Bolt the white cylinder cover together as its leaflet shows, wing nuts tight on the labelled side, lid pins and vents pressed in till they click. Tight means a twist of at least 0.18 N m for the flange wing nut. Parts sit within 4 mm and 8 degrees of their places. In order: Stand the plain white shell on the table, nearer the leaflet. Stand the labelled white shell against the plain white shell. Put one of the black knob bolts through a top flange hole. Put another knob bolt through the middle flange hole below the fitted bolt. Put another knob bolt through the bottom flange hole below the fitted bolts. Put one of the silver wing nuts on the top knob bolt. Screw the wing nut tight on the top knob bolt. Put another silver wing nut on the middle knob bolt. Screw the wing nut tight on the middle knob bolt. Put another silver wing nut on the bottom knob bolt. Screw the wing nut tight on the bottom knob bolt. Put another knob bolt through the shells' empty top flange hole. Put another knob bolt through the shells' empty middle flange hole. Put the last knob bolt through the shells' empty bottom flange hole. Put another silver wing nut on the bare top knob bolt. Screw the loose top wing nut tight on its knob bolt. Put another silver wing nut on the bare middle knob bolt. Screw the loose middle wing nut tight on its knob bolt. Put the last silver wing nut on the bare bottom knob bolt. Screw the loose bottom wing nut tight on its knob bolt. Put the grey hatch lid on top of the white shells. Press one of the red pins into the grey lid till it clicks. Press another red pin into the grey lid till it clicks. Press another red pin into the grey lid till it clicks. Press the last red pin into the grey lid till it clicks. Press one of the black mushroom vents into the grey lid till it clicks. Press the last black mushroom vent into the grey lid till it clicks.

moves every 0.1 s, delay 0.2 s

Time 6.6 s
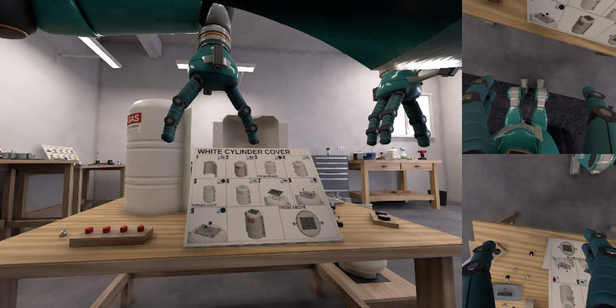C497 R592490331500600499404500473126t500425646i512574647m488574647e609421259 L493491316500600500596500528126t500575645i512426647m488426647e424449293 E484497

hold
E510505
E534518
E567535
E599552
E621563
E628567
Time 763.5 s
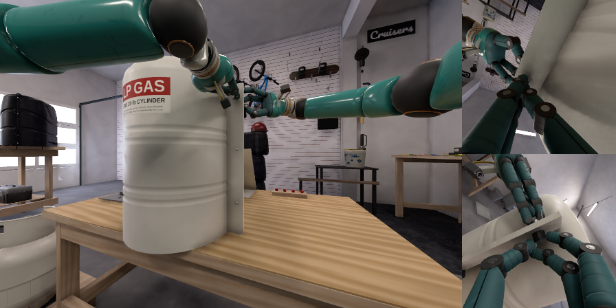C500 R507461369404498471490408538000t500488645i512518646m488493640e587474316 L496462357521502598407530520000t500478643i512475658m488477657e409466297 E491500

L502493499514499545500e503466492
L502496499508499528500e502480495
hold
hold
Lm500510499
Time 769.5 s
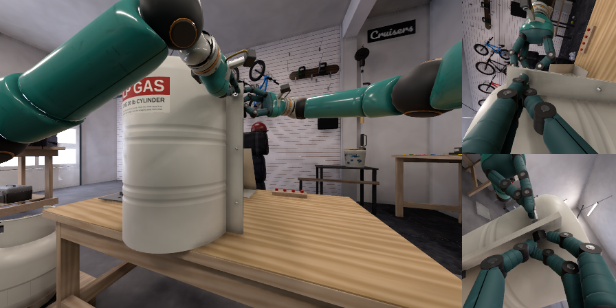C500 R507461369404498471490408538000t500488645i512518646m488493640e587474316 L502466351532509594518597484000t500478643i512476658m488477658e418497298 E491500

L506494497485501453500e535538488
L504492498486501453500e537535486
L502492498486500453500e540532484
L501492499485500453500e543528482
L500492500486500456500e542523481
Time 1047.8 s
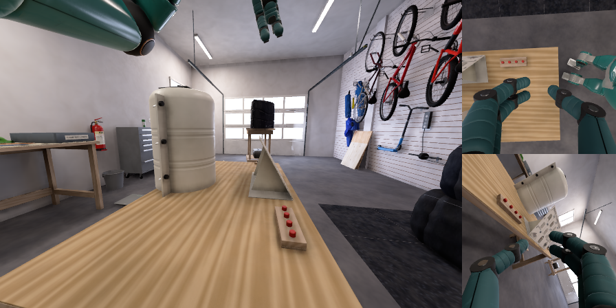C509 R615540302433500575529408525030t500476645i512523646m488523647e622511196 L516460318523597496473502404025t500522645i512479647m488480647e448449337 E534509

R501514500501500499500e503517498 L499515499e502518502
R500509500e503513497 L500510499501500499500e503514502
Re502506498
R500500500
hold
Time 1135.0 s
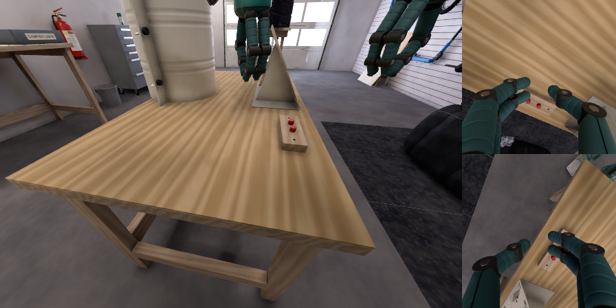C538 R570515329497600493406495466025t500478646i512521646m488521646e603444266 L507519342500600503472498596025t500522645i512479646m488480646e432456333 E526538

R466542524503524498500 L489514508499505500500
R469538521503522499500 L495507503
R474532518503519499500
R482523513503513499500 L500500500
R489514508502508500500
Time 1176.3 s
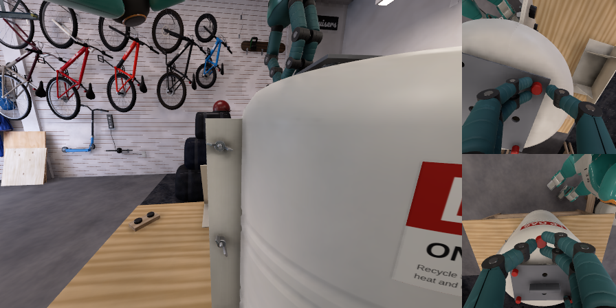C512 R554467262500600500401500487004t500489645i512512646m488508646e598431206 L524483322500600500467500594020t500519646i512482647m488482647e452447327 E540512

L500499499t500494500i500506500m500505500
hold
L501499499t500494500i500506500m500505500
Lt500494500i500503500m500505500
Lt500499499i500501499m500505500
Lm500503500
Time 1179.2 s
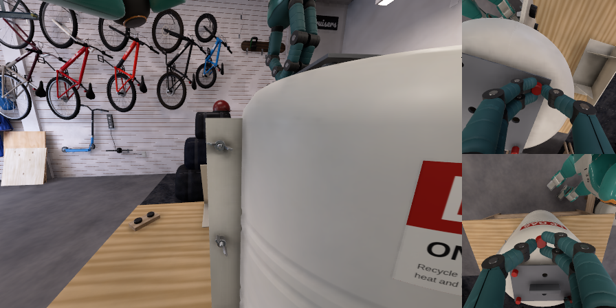C512 R554467262500600500401500487004t500489645i512512646m488508646e599431206 L524483322500600500467500594003t500510645i512489646m488491645e452447327 E540512

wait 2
L500500499t500475485i500521490m500518491
L500501499t500489495i500509497m500508497
Lt500501500i500499500m500499500
Lt500501500i500498500m500498500
Lt500502500i500497500m500497500
Lt500503500i500496500m500496500
Lt500510500i500490500m500488501
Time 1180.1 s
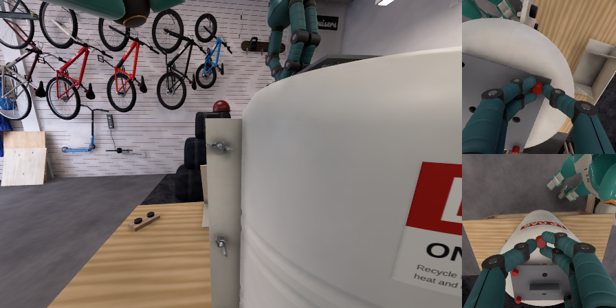C512 R554467262500600500401500487004t500489645i512512646m488508646e598431206 L524483322500600500467500594008t500513645i512487646m488489646e452447327 E540512

Lt500511500m500487501
Lt500508500i500494500m500492500
Lt500503500m500497500
hold
L500500501
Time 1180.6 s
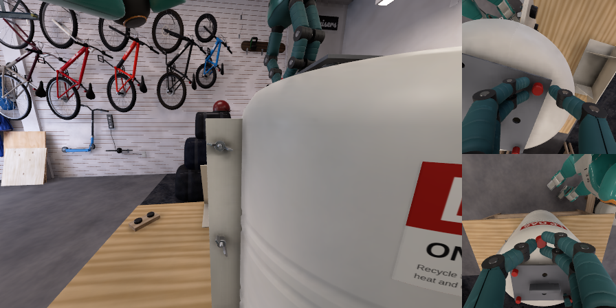C512 R554467262500600500401500487004t500489645i512512646m488508646e598431206 L524483322500600500467500594029t500524645i512478646m488477647e452447327 E540512

hold
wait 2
R497501504497500501500 L500496500t500506500i500494500m500494500e500494498
R492501510494500502500e489495514 L500492500500501500500e499488496
R485502518491500502500e479488522 L496487500501503501500t500504500e496486495
R479504525489502502500e469486531 L489484500502505501500e492486495
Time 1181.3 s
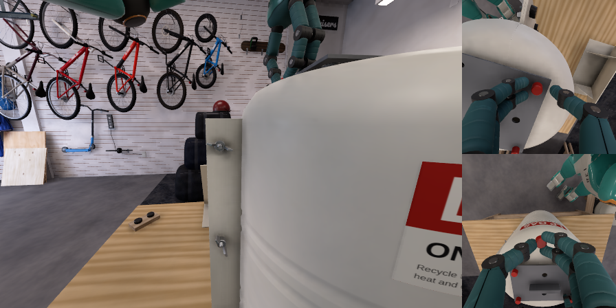C512 R553467263499600498401499487004t500489645i512512646m488508646e598431208 L524482322500600500467500594033t500526645i512476646m488476647e452446327 E540512

R473505532488505502500e462491540 L477484501503511502500e481484494
R468505538489508501500e454494543 L466485501504518503500e471487495
R467506539494510498500t500521489i500478489m500487494e453496538 L454490501504523503500e459491494
R468506536500511495500t500524486i500476487m500484492 L446493501503528503500e450495492
R472507529504511494500t500527485i500474486m500482491 L442494501501530503500e445501490
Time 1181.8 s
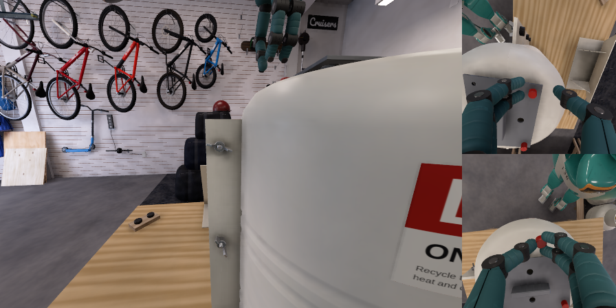C512 R541469277494597478400493495004t500489645i512512646m488508646e580426226 L514475322497600505484495599042t500530645i512471646m488471647e444439324 E540512

R479508522506509495500t500528483i500473485m500481490 L443495501498529502500
R488509515505506496500t500525485i500474486m500483491 L451497502495526500500
R493509509504503498500t500520490i500478489m500488494 L460497502495522500500
R497507504t500519491i500479490 L472498501496516500500
R500504501t500519490 L484498500497510499500
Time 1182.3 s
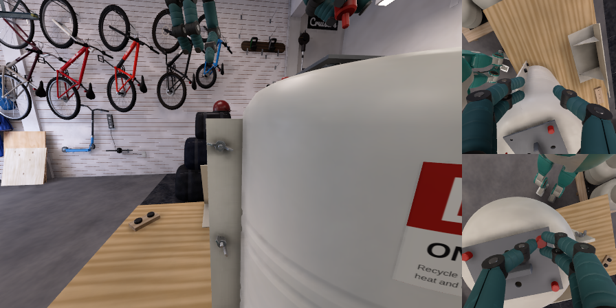C512 R528473292500598482401502513003t500490645i512512646m488508646e563426237 L485471323499600505536496593042t500530645i512471646m488471647e416440318 E540512

L493499501
L498500501
hold
hold
R500501499501500500500
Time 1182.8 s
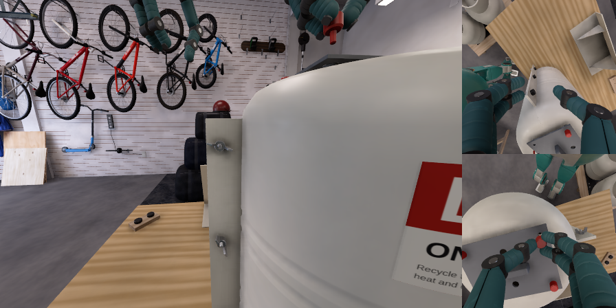C512 R527475293500599484401502513003t500489645i512512646m488508646e563426237 L476470323501600500551499586042t500530645i512471646m488471647e407442315 E540512

R501502498503500501500
R501503498506500501500
R501503498507500502500
R501503498508500502500
R501504497508500502500
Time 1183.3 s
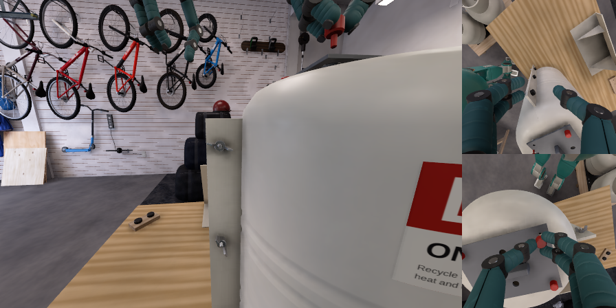C512 R527476292499600491401500514003t500489645i512512646m488508646e566425235 L476470323500600500551500586042t500530645i512471646m488471647e407442315 E540512

R500503497506500502500
R501502499504500501500
hold
R500500500
hold
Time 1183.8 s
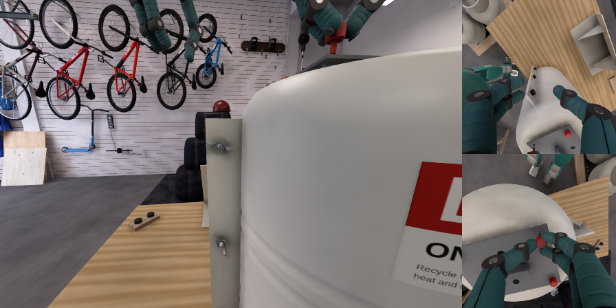C512 R527478292496600502401496513003t500489645i512512646m488508646e573424230 L476470323500600500551499586042t500530645i512471646m488471647e407442315 E540512

hold
R500501500
R500503500499500500500
R500504501
R500504501499500500500
R500504500
R500504500
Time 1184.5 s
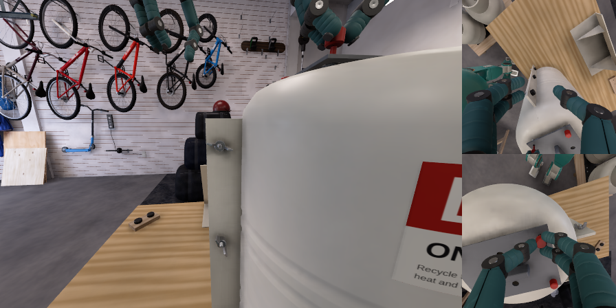C512 R527479292496600501401496513003t500489645i512512646m488508646e573424230 L476470323500600500551500586042t500530645i512471646m488471647e408442315 E540512

R500504500
R500505500
R500505500t500522488i500476488m500486494
R500505500t500525485i500474486m500484492
Rt500528484i500472485m500482491
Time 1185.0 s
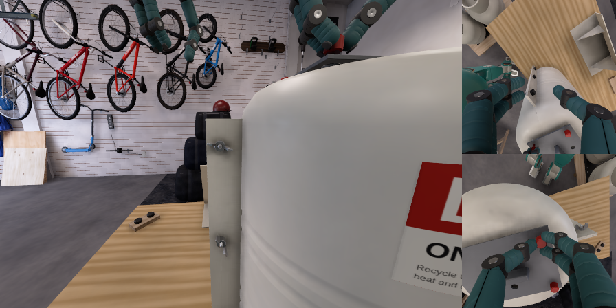C512 R527481292496600501401496513003t500489645i512512646m488508646e573425230 L476470323500600500551499586042t500530645i512471646m488471647e408442315 E540512

Rt500527484
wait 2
R500505500
R500507500
R500510500
R500512500
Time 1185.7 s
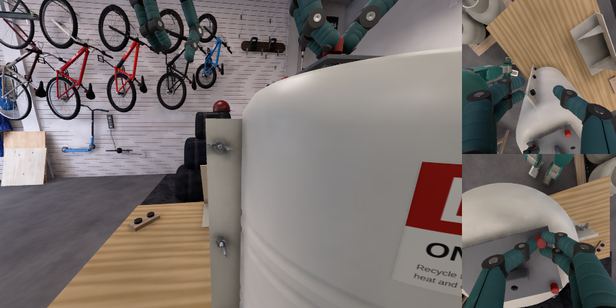C512 R527482292496600501401496513003t500490645i512512646m488508646e573425230 L476470323500600500551499586042t500530645i512471646m488471647e408442315 E540512

R500513500
R500511500t500528483i500475488m500480489
hold
R500511500
hold
hold
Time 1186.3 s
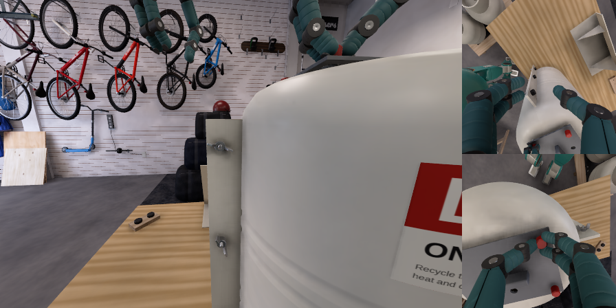C512 R527483292496600501401495513002t500490644i512512646m488508645e574426231 L476471323500600500551500586042t500530645i512471646m488471647e408442315 E540512

R500513500
R499514500
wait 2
R499512500
R499509500
R499506500
R499503500
R499500500
R499499500
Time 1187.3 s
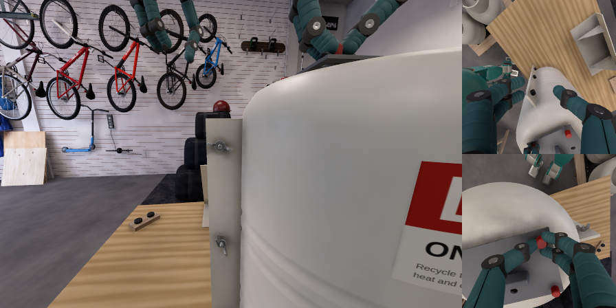C512 R527483292496600501401496513002t500490644i512512646m488508645e574426231 L476470323500600500551500586042t500530645i512471646m488471647e408442315 E540512

R499499500
Rt500523487i500479490m500484492
R500499500
Rt500525485i500477489m500482491
Rt500521489i500481492m500485493
Rt500507497i500493498m500495498
R500500500t500499500i500501500m500501500
Rt500498500i500502500m500502500
Rt500497500i500503500m500503500
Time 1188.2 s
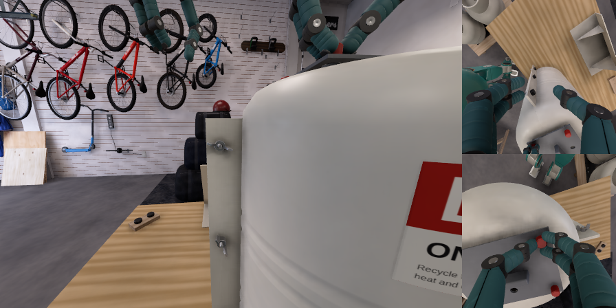C512 R527482292496600500401496513004t500489645i512512647m488508646e573426230 L476470323501600500551499586042t500530645i512471646m488471647e407442315 E540512

Rt500497500i500504500m500504500
Rt500490500i500510499m500513500
Ri500510499m500515500
Ri500506499
Ri500501500m500504500
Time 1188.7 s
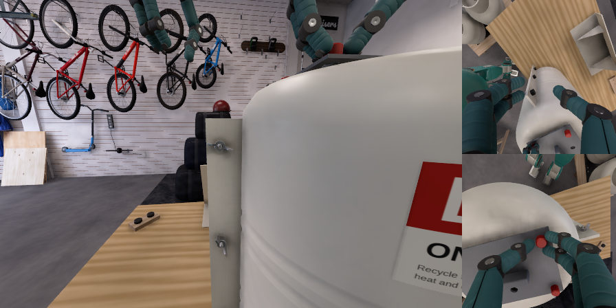C512 R527482292496600501401496513016t500483645i512518647m488514646e573426230 L476470323500600500551499586042t500530645i512471646m488471647e408442315 E540512

Rm500499501
hold
Rt500499500
hold
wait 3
R500501499
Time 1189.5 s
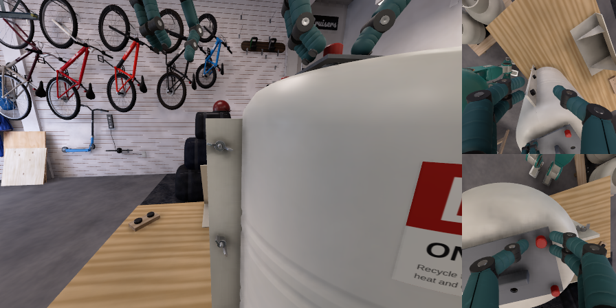C512 R527483292496600500401496513030t500476645i512523646m488523647e573426231 L476470323500600500551499586042t500530645i512471646m488471647e408442315 E540512

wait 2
Rt500500501
hold
R500500500t500495501i500504500m500505500 L499501501
R500497500t500484500i500513500m500513500 L496504504498498500500
R500493500t500480500i500514500m500514500 L491509509496494499500
R502488500500499500500t500488500 L484517516494488498500
R505484499500498500500t500497500 L476525522492482497500
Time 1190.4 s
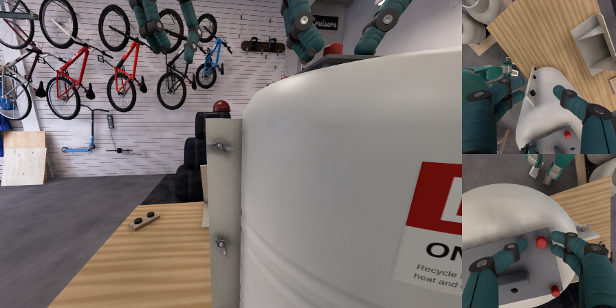C512 R527482291496600500401496513040t500471646i512528647m488528647e573425230 L475471324500600499550501587042t500530645i512471646m488471647e407443315 E540512

R513482498500495500500t500502500 L469532528491478496500
R523484496500492500500 L466536531490475497500
R536489493499487499500 L465537533491473498500
R547494492499483499500 L464537533492472499500
R552497491500482499500 L465537532493472500500
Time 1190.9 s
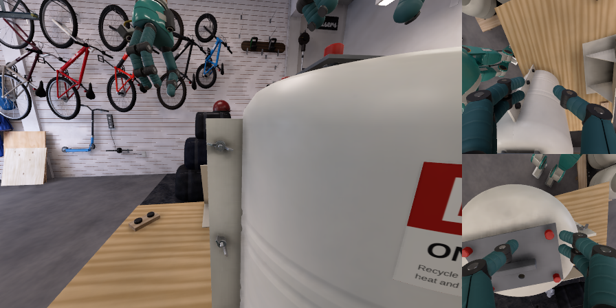C512 R533474290496600500400496506060t500460646i512538646m488537647e576424227 L462486336509598485517513598042t500530645i512471646m488471647e394448308 E540512

R554498490500481499500 L465537532495472500500
R556499490500480498500 L464537533496472502500
R555499490500480499500 L464537532497472503500
R555499490500480499500 L465538532498472505500
R555499490500480499500 L465537532499472506500
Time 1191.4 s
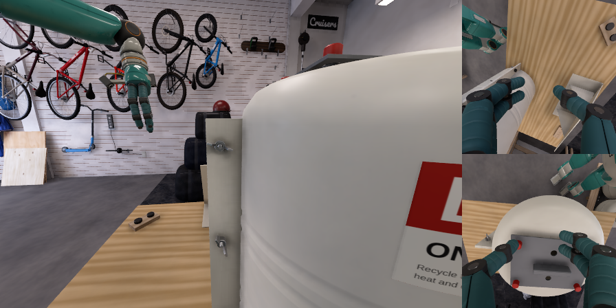C512 R562472285498600499404498471059t500461646i512538646m488537647e590429218 L442506354519596480465526590042t500530645i512471646m488471647e389450303 E540512

R555499490501480499500 L466537532501472507500
R555499490501480499500 L465537532502472508500
R555498490500480499500 L466537531503473509500
R553499490500480499500 L467537531504474510500
R546499491501483499500 L471533528505478510500e513512515
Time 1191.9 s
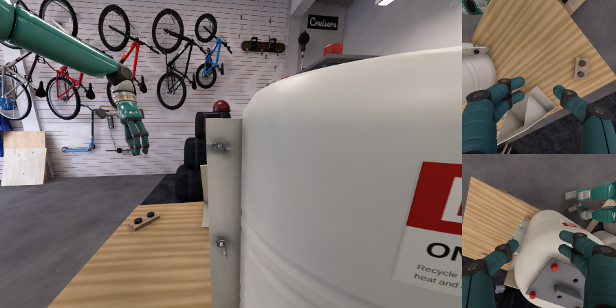C512 R592471280499600499422499437059t500461646i512538646m488537647e599434209 L422527371516598488421520558042t500530645i512471646m488471647e392454308 E540512

R538499493501486499500 L475528524504482509500e514511513
R527499495500490498500 L483520517504486506500e512508512
R516500497500494499500 L490513510502492504500
R507500499500497499500 L496506505501496502500
R502500500 L498502501501499501500
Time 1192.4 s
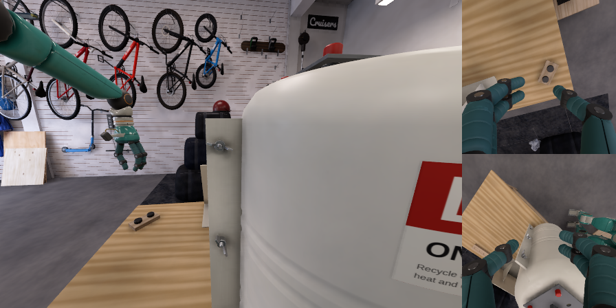C512 R615470276499600500443499418059t500461646i512538646m488537647e602437207 L406544385502600499403503524042t500530645i512471646m488471647e399460316 E540512

hold
hold
hold
hold
R500503500 L500502500
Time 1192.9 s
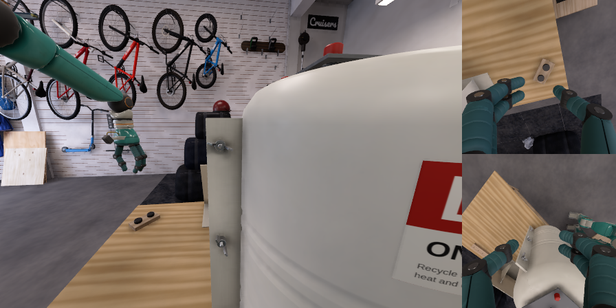C512 R617470276500600500446500416059t500461646i512538646m488537647e602438207 L405545386500600500402500521042t500530645i512471646m488471647e400460316 E540512

R501510501500500501500e505508500 L500508500499500501500e500509501
R502517502499500501500e509517503 L500515499e498516502
R502523502e513526504 L499520499499500501500e497520501
R500521501500500501500e514530502 L500520501e498520501
R499523499e514533501 L500523500500500500500e499522501
R500526499e513534501 L500526500e500523502
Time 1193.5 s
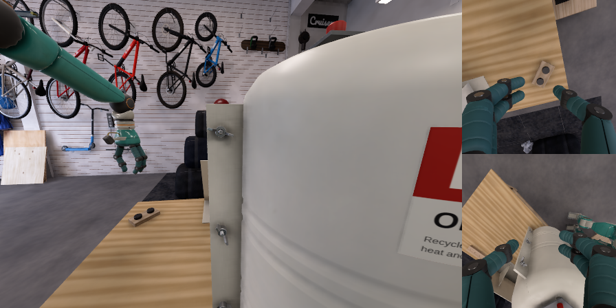C512 R618471277499600498446498416059t500461646i512538646m488537647e606438208 L405545386499600498402499521042t500530645i512471646m488471647e400460317 E540512

R500524500e511531501 L500525500e501520502
R499518500e507525501 L501520501e501516501
R499515499e505521501 L500516501e501514500
R500516499e505521502 L500516500e502514500
R499516500e504521502 L500516500e502513500
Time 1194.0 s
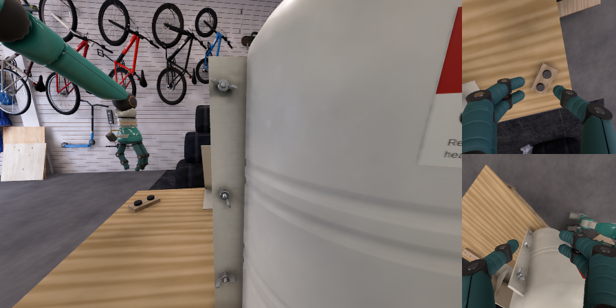C512 R619470278499600499446498416059t500461646i512538646m488537647e614441210 L406544388499600498402499521042t500530645i512471646m488471647e401456320 E540512

R499516500500500499500e504519501 L500516500e502513500
R500516500e503517499 L501516500501500499500e502513500
R500517499e503519499 L500518500e502515500
R500518499e503520500 L500519500e502517501
R500519500e503520500 L501519501e503517502
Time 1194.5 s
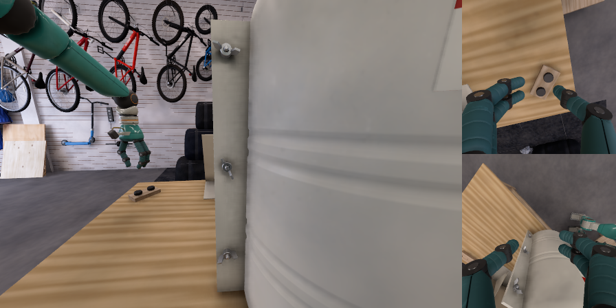C512 R620467279500600499445499416059t500461646i512538646m488537647e617440212 L407542389499600499402500521042t500530645i512471646m488471647e403453321 E540512

R500520500e504521499 L500521501e503517502
R500517500e503519499 L500518500e503515502
R500518500e503518499 L501517501e503514501
R499517500e503518499 L500518500e503514501
R499516500501500500500e503517499 L500517500e502513501
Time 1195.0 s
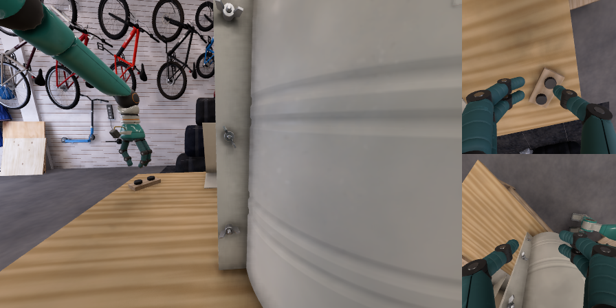C512 R621466280500600499445499416059t500461646i512538646m488537647e620440212 L408541390500600499402500521042t500530645i512471646m488471647e405450323 E540512

R500515500e503516499 L500515500e503512501
R500511499e501514500 L501512500e503510500
R500506499e500510501 L500507500e502507499
L500501501501500499500
hold
